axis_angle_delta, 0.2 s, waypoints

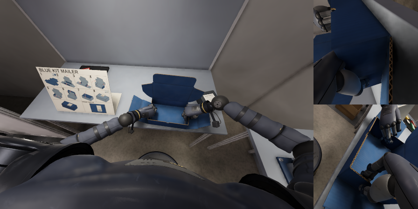R 411 -139 53, 2 0 -100, -2 100 0, 2, tips 13 37 124, 25 54 126, 7 54 127, -10 43 56, -22 42 51. L 464 106 40, 86 1 -51, -2 100 -2, 0, tips 8 -43 122, 23 -54 126, 8 -54 125, -10 -43 56, -22 -42 51. Base. Camera 115 10 669, 51 8 -86, 16 -99 0

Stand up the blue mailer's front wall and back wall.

right position: 0.3 0.0 1.1; rotation: 0.22 -0.96 -0.14 0.3; gripper: 1.7; thumb: 0.1 -1.0 -0.1; index: -0.1 1.2 -0.1; middle: 0.0 1.2 -0.1; ring: 0.0 -0.1 0.1; little: 0.0 -0.2 0.2
left position: 0.1 0.3 -1.1; rotation: 0.71 -0.70 -0.07 1.3; thumb: 1.3 -3.7 -2.1; index: -0.4 2.2 -1.1; middle: -0.4 2.0 -1.1; ring: 0.0 0.0 0.0; little: 0.0 0.0 0.0
base: 0.0 0.0 0.0
